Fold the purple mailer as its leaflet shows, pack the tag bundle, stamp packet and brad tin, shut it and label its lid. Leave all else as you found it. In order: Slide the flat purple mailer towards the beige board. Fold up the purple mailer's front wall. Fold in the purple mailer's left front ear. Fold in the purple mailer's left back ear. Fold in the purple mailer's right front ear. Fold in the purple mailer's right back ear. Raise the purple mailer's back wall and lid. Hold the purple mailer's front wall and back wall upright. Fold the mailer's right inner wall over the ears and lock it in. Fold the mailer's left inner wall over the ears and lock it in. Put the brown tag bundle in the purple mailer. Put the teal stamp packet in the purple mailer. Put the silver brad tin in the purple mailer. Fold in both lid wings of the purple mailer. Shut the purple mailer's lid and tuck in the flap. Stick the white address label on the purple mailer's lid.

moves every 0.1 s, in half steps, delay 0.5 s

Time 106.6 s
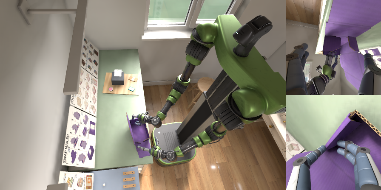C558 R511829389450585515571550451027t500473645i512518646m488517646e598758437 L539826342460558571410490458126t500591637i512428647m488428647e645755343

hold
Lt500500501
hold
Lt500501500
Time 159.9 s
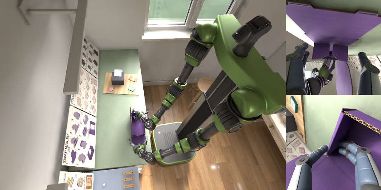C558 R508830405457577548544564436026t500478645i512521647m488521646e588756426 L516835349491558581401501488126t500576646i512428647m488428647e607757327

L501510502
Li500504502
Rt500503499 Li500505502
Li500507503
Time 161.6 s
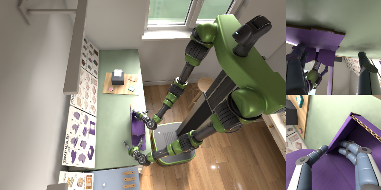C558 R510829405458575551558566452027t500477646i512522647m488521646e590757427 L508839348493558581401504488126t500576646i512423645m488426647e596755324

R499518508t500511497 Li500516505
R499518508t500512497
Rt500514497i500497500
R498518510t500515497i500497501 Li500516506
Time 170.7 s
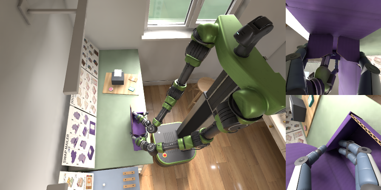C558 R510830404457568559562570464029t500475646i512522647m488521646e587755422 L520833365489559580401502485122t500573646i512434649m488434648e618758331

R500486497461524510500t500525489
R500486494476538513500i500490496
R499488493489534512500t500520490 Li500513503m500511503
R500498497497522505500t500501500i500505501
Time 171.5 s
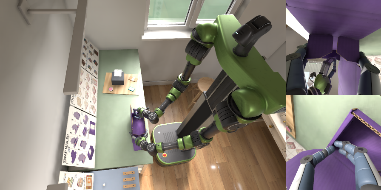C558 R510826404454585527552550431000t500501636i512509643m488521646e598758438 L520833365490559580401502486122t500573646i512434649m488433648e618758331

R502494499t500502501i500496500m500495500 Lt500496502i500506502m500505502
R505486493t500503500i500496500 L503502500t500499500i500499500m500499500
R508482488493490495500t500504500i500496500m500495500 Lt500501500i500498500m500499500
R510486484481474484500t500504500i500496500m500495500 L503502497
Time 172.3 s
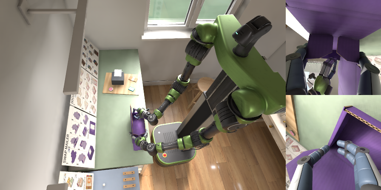C558 R510825403455585528550550429017t500482645i512517646m488516647e598758437 L520833365490559580401502486125t500574645i512432649m488431648e618758331

R506516449423538448500t500503499i500498499m500497499 L509490440
R504528446422558438500t500507497i500495498m500494498 L512482416i500499500m500498500
R503530458439552445500t500500501i500500501m500500501 L511482419t500501499i500496499m500496499
R502518475461534465500t500501500i500499500m500499500 L509488447i500496498
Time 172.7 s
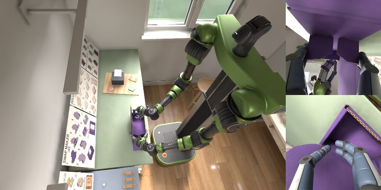C558 R512824399466594501573527437008t500487645i512513646m488512646e605758445 L520834364489559580401501486126t500575646i512432649m488431648e618758331

Rt500504499i500497499m500497499 Li500496498m500497498
Rt500498501i500501501m500502501 Lm500498499
Rm500503501 Lm500498499
Li500499500
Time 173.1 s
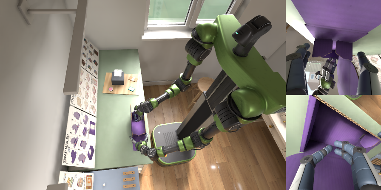C558 R513828390491593465555475420001t500491643i512510645m488508645e600758440 L521831352489559580401501486126t500574646i512431649m488430648e618758331

R500500500
hold
R500502500 L503498500
hold
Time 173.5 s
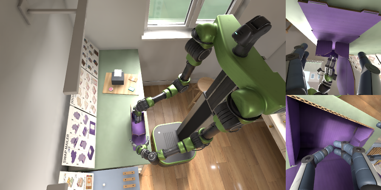C558 R513829388495591458547465419003t500490645i512510646m488510646e599758439 L522831349489559580401501486126t500575645i512427647m488427647e618758331

hold
L503498500
hold
hold
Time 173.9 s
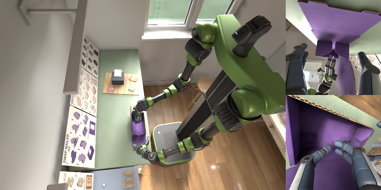C558 R513829388495591458547465419006t500488645i512511647m488511647e599758439 L522831349489559580401501486126t500575645i512426647m488426647e618758331

R499516493488510484500 L504488480t500491500i500508500m500508500
R497534487475522468500 L501476465501498502500t500488500i500512500m500512500
R495544488471524464500 L480464465504486510500t500488500i500511500m500511500
R496542495477520470500 L453462477508472522500t500489499i500510499m500510499
R498534501487512482500 L445466492515456527500t500489500i500510500m500511500
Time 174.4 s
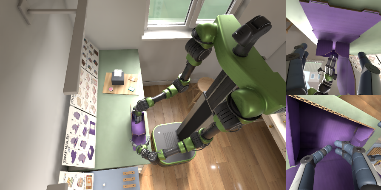C558 R513829388495591458547466419006t500488645i512511647m488511647e599758439 L522831349489559580401501486126t500575645i512426647m488426647e618758331

R500530503 L455474500521444524500t500488500i500511500m500511500
R501526504 L482488500526436515500t500488500i500511500m500512500
R502522506 L509502498528430505500t500488500i500511500m500511500
R504518505t500496502 L534518494528430492500t500488500i500511500m500512500
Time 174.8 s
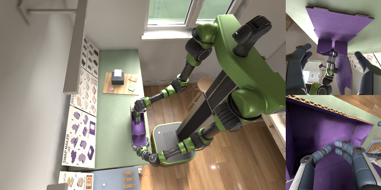C558 R513834386504585448533450420006t500488645i512511647m488511647e592758436 L520827344485558580402499482106t500562646i512439647m488439647e619758331

Rt500493503 L553528491524432482500t500488500i500512500m500512500
R506512500t500490505 L566536485510438472500t500494500i500512500m500511500
Rt500488505 L570536477497446466500t500495500i500505500m500505500
Rt500486506 L556520467488450465500t500496500i500505500m500504500
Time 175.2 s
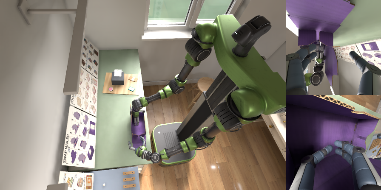C558 R512839387506583444527445421001t500492643i512511647m488511647e590758436 L512822344454545577413491452078t500547646i512452647m488453647e627758334

Rt500484506 L534500460491452468500t500495499i500503499m500503499
Rt500482507 L511484464504450468500t500498500i500503500m500502500
Rt500481507 L496480477518448463500i500501500
Rt500479507 L486484499530454455500
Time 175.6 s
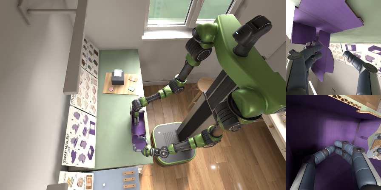C558 R512840387506583444527445421000t500496642i512511647m488511647e589758436 L520827341432543559437506423053t500536646i512466647m488466647e643756335

Rt500478507 L480494520536464447500
Rt500477508 L476500539541478441500
Rt500476508 L474502552543490436500
Rt500474508 L472496559546504437500
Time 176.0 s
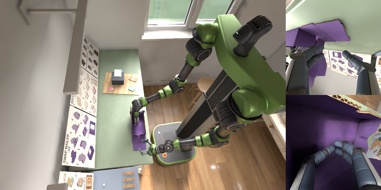C558 R512839387506583444527445421000t500495642i512511647m488511647e589758436 L525828335428558538463513408046t500532645i512469647m488469646e649754333

Rt500473507 L469492559545514439500
Rt500472507 L469486556543522449500
Rt500471507 L471484552541524459500
Rt500470507 L476496552530518474500
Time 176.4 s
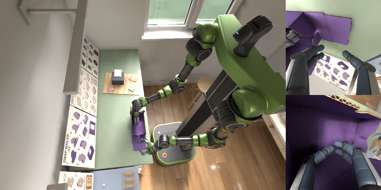C558 R512839387506583444527445421000t500494643i512511647m488511647e589758436 L523827337439571537490539409046t500532646i512469647m488469647e638757332

Rt500469507 L483512557
Rt500468507 L488522563
Rt500467507 L491522566
Rt500466507 L490514562
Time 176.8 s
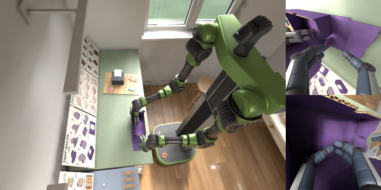C558 R512839387506583444527445421001t500493643i512511647m488511647e589758436 L519826348467574558501562422046t500532646i512469647m488469647e619758332

Rt500465507 L494508548
L508502506
Rt500464507 L525500468
L548500458
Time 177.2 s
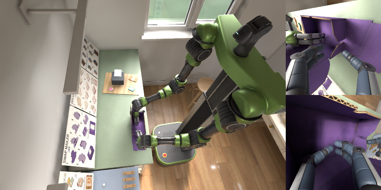C558 R512839387506583444527445421002t500492644i512511647m488511647e589758436 L517827358477570568502570428046t500532646i512469647m488469647e613758332

Rt500463507 L560500474
L549502508
L529500533
L508500546
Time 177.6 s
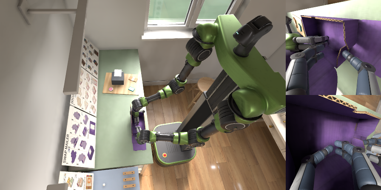C558 R512839387506582444527444421002t500492644i512511647m488511647e589758436 L516829364477570567502570428046t500532646i512469647m488469647e613758332

Rt500464506 L497500539
L493498501
L492494454
L494492410
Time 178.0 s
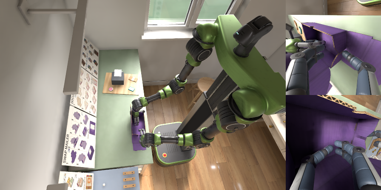C558 R512838387506582444527444421003t500491644i512511647m488511647e589758436 L525829360477570567502570428046t500532646i512469647m488469647e621758332

L494492383
L494498368
L495506366
L500518384
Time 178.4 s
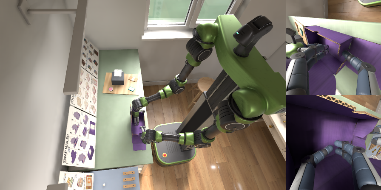C558 R512838387506582444527444421003t500491644i512511647m488511647e589758436 L525828364477570567502570428046t500532646i512469647m488469647e621758332

L502524411
L502522448
hold
hold
